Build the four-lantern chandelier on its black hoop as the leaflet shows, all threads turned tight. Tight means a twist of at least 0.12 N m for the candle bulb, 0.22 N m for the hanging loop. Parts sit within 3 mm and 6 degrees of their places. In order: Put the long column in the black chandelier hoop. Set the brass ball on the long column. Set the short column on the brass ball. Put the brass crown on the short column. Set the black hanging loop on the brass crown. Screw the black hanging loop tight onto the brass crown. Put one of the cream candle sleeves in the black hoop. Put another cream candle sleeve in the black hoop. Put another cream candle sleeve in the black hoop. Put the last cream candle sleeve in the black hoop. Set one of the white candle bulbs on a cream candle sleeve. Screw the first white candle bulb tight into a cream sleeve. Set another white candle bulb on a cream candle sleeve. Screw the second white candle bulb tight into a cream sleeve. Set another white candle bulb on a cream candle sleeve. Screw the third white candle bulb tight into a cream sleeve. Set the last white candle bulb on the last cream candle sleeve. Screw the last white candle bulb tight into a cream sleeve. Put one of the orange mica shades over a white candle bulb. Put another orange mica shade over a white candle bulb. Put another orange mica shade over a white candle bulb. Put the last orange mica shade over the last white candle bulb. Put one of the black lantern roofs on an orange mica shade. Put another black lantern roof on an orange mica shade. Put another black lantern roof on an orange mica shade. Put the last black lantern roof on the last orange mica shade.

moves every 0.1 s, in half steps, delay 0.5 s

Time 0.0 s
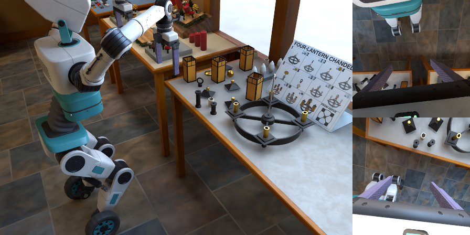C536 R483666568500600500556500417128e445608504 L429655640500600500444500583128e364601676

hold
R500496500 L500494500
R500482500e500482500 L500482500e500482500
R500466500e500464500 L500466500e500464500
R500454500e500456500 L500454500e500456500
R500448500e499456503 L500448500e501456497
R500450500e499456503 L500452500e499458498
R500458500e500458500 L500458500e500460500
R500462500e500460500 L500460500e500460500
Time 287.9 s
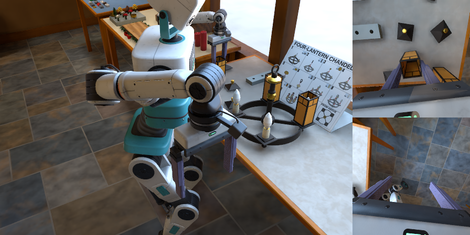C536 R513645380500600500416500446128e453601419 L550707656500600500415500447057e478648675

hold
L501478497
L502456490500502500500
L509438467
L517428442500502500500e557494509
L526426418e586486509
L530432401500504500500
L532440391
L534444386498502501500
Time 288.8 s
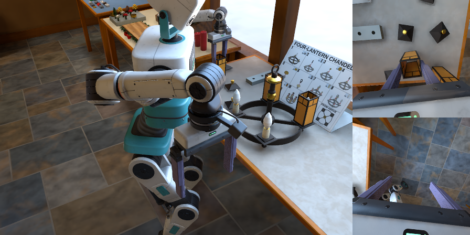C536 R513645380500600500416500446128e452601419 L551701654500600500415500447057e481647675

L535448383498502501500e622450473
L535450383498504501500e620442459
L535452383
L536454380497502499500
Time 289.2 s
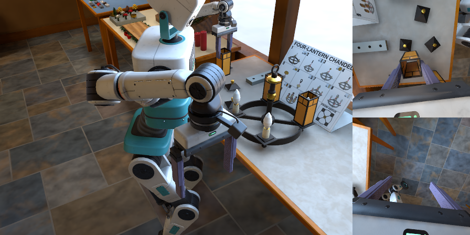C536 R513645380500600500416500446128e453601419 L556685635500600501414501449057e503642676

L538454380497504499500
L537456382
L531460394499502498500e566444417
L527464411e540442429
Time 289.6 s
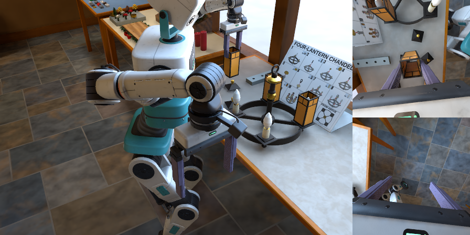C536 R513645380500600500416500446128e452601419 L564674610499600501413500451057e529630667

L520474438e523460450
L512486464497502499500
L506494484
hold
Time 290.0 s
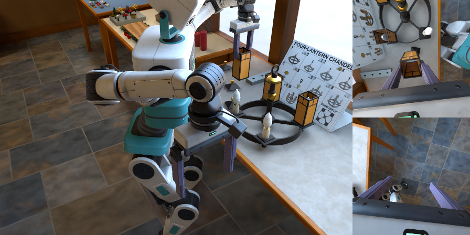C536 R513645380500600500416500446128e452601419 L571664584499600501412499453057e549618649

hold
hold
L490500487
L476498471
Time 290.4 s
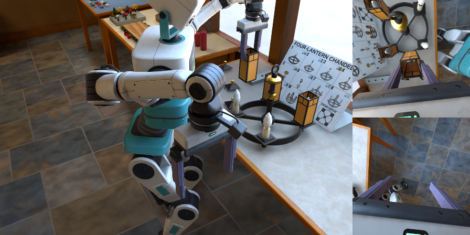C536 R513645380500600500416500446128e453601419 L575659572500600501411500454057e553612641

L461498452
L450502439
L448506438
L454514446
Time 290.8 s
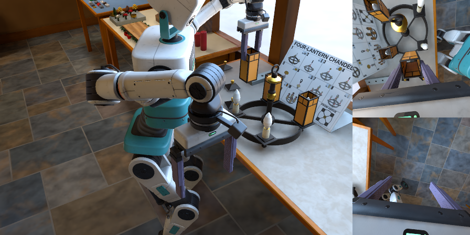C536 R513645380500600500416500446128e453601419 L574660571500600500411500454057e553612640

L471532465
L486552484e508510494
L497572497
L500584500
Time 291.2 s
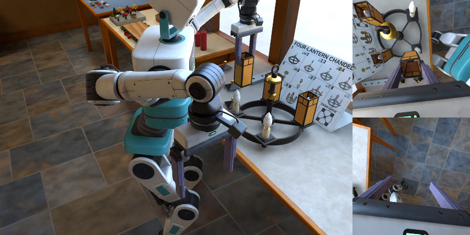C536 R513646380500600500416500446128e453601419 L564660559500600501411500454057e557608632

L500590500
L500584500
L500564500
L500542500
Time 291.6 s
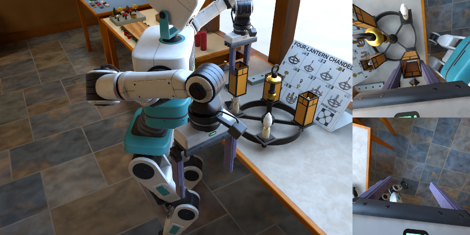C536 R513645380500600500416500446128e453601419 L560671555500600501411500454057e559610629

L500524500
L500514500
L501510502
L501510502
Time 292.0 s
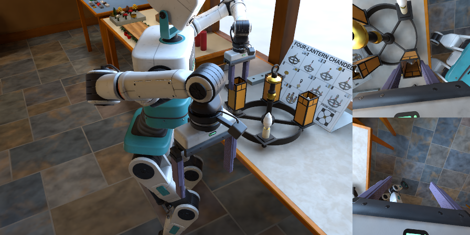C536 R513645380500600500416500446128e452601419 L560689555500600500411500454057e562619629

L500508500
L500506500
hold
L500502500
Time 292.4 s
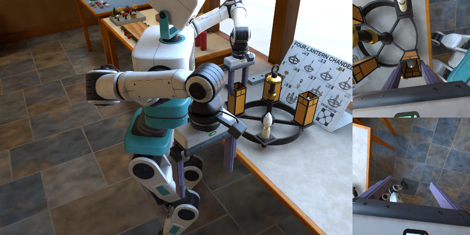C536 R513646380500600500416500446128e452601419 L560693555500600500411500454057e563621630

hold
hold
L500502500500500500522
hold
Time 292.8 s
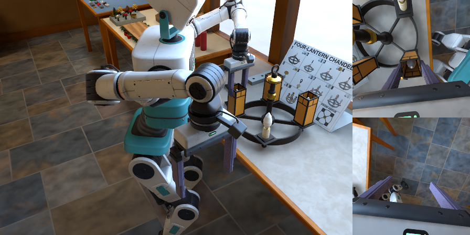C536 R513646380500600500416500446128e452601419 L560694555500600500411500454057e563622629

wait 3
L500500500
L500488500
L500468500
L501456502499504498500e490474507
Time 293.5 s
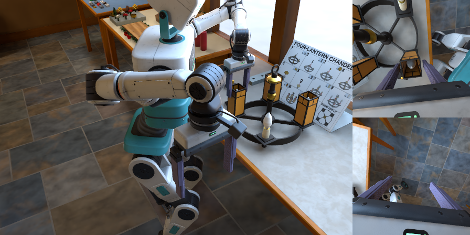C536 R513646380500600500416500446128e452601419 L560694555500600501411500454079e563622629

L499460507497512499500
L497470521495522498500
L495478542493532499500
L492482565492542497500
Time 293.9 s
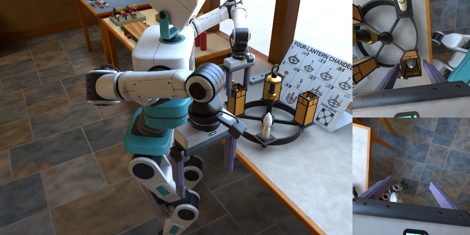C536 R513645380500600500416500446128e453601419 L560691555500600500411500454079e563620630

L486486585490550498500
L478488602489556500507
L470490617489558500500
L464494624490558502500
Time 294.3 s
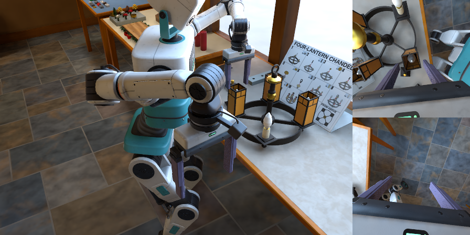C536 R513646380500600500416500446128e452601419 L560684560501600496405500468079e558619637

L457500627491558504500
L450504626491554504500
L444508622492550506500
L436514619493546508500e363544518
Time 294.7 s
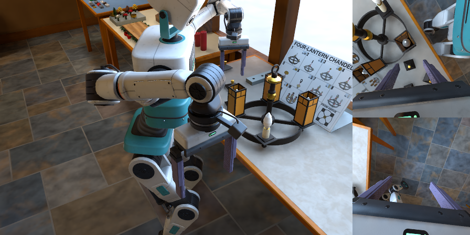C536 R513646380500600500416500446128e452601419 L555681581499599487400500509086e539629662

L430518617493542510500e375548504
L429522614493540510500e379528494
L426524613493538510500e382494483
L422528613494536511500e388466476
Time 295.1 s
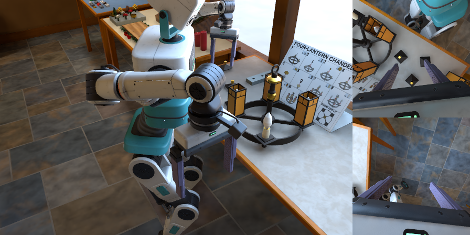C536 R513645380500600500416500446128e452601419 L545682608491598481412501548086e505640676

L423528610494534511500e407448470
L428526603494530511500e432434472
L437524593497526512500e456430476
L453518572500522509500e481436482
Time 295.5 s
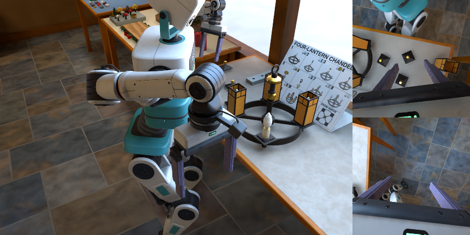C536 R513645380500600500416500446128e453601419 L529686633479595478430501572086e477645675

L471512546501514506500e497448488
L485508524502508504500e499470494
L494504511e501488497
hold
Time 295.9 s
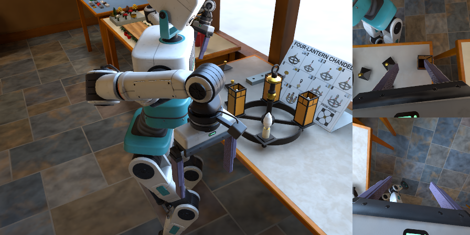C536 R513645380500600500416500446128e452601419 L513692655466592479448501586086e461633669

hold
hold
L501514497500504500500e504488500
L500530496498508501500e509478500
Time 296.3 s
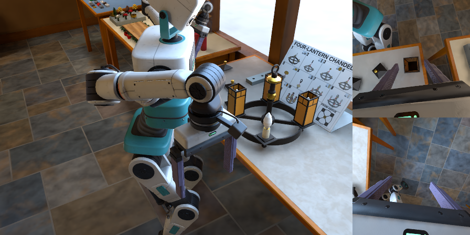C536 R513646380500600500416500446128e453601419 L509694661462591481455500589086e460626667

L496542495500508500500e509486500
L494546496
L494542496
L495532498500500500460
L497518499500500500460
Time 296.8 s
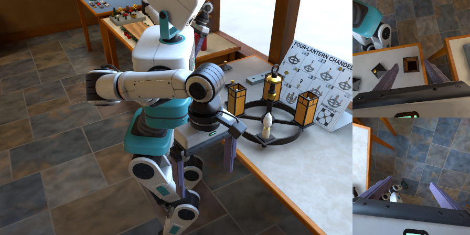C536 R513645380500600500416500446128e452601419 L509696661462591482457500590086e461623667

L500508500500500500460
L500502500500500500460
L500500500500500500460
L500500500500500500490
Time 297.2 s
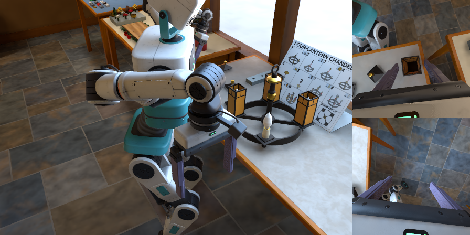C536 R513645380500600500416500446128e452601419 L508705660461591483459500591086e462623667

L500500500500500500490
L500500500500500500490
hold
hold
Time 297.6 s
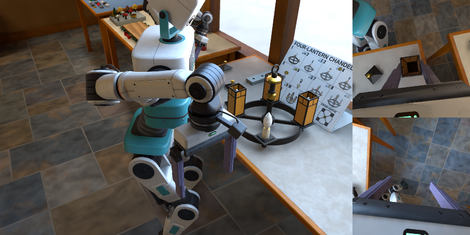C536 R513645380500600500416500446128e452601419 L508707660461591483459500591057e462623667

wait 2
L501484497500496500500
L505468491500490500500
L516456468500478500500
L531450442500468500500
L543442417500462500500
L551436400498460501500
L554436392498460501500
L556436391497462499500
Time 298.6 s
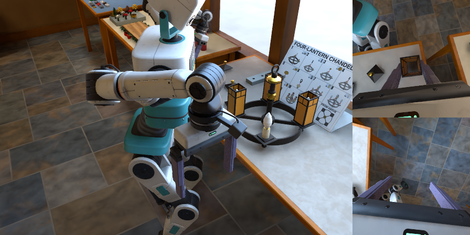C536 R513645380500600500416500446128e452601419 L509702658462591481454500589057e461622667

L553436390497464499500
L553434390496464500500
L553432390496464500500e582524526
L549434394497466499500
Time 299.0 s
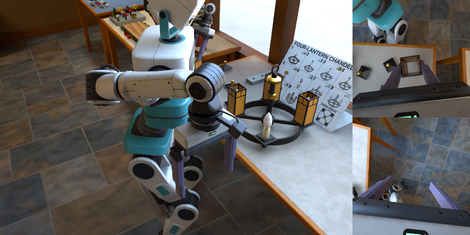C536 R513645380500600500416500446128e452601419 L518689640469591472431499572057e466622669

L538444415497472499500
L529456434496480500500
L525464445496482500500
L525464445497482499500e646588482
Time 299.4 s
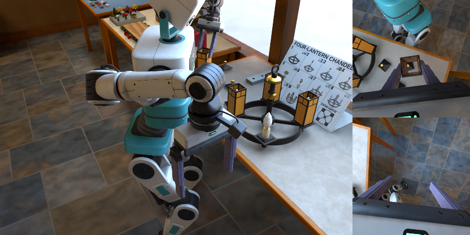C536 R513645380500600500416500446128e452601419 L530675616478591465414499551057e481624674

L528460437498480501500e665572456
L532454426498478501500
L535452418500474500500
Re502500499 L544452403498468501500e606456430
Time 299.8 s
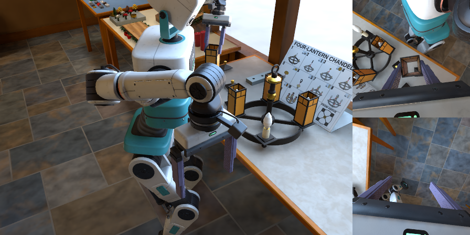C536 R512645380500600500416500446128e452601419 L537664599486591461406500534057e505636676

L553456390497464499500e586438428
L562468386497460499500e575440420
L569484385497460499500
L574504387497460499500
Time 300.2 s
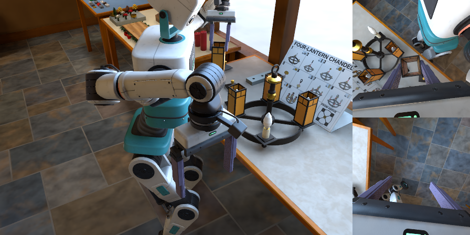C536 R513646380500600500416500446128e452601419 L544655585492591459402500519057e539644663

L576520393497462497500
L573534405497464497500
L569542420497468499500
L556540439497476499500
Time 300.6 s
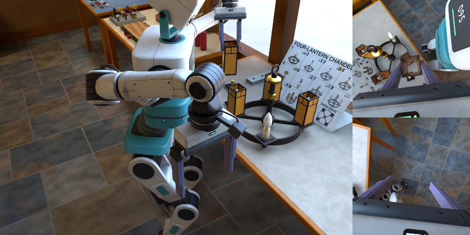C536 R513646380500600500416500446128e452601419 L556647561503591459400499491057e557632645

L542534457497484499500
L528524474497490499500
L516514486497494499500
L506506495
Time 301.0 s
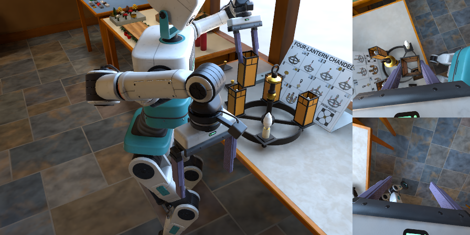C536 R513646380500600500416500446128e452601419 L572652539514591462407500464057e566629628

L502502499
hold
hold
L503500483
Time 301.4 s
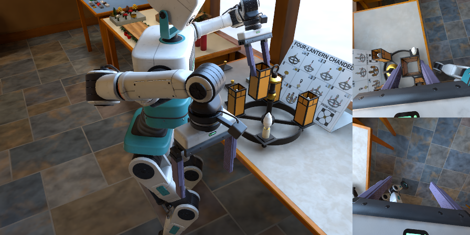C536 R513646380500600500416500446128e452601419 L580659531519591463411500454057e568631623

L508500464
L514500439
L519500421
L519504417
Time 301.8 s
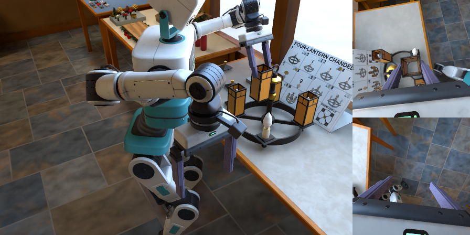C536 R513645380500600500416500446128e452601419 L580659530519591463411500454057e568631623

L516512425
L511530451
L505548478
L501570493
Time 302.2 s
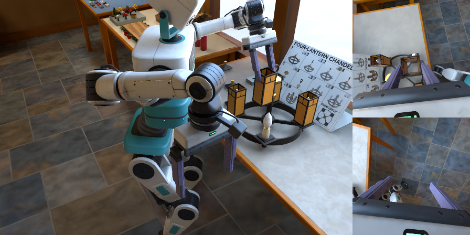C536 R513645380500600500416500446128e452601419 L583659518519591463411500454057e570630611

L499584498
L500590500
L501586502
L498568501
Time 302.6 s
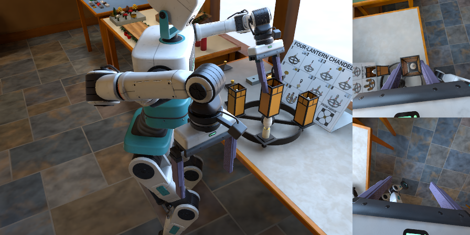C536 R513646380500600500416500446128e452601419 L585666507519591463411500454057e571632602

L498546501
L500526500
L501514502
L500508500
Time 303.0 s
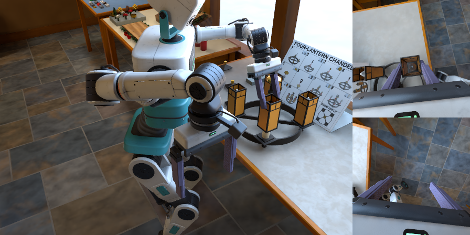C536 R513645380500600500416500446128e452601419 L586685507519591463411500454057e572642605

L500508500
L500508500
L500508500
hold
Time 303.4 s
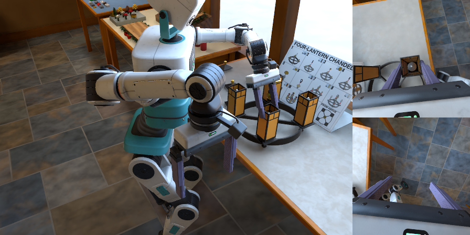C536 R513646380500600500416500446128e452601419 L585692507519591463411500454057e572646606

hold
L500502500500500500522
hold
hold
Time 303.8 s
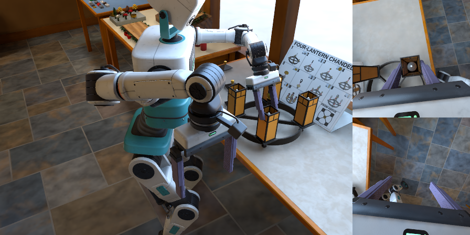C536 R513645380500600500416500446128e452601419 L585694507519591462411500454057e572647606

hold
L500500500
hold
L500496500
L498480505
L494460511
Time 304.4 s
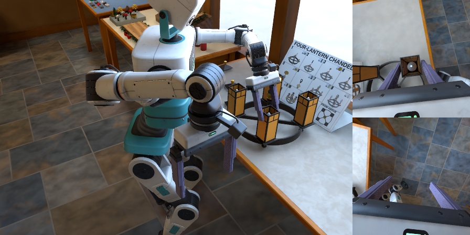C536 R513646380500600500416500446128e452601419 L585694507519591463411500454079e572647606

L489452514500498500500
L481452517503496501500
L468452526503494501500
L454450539503494501465
L444450565503494501500
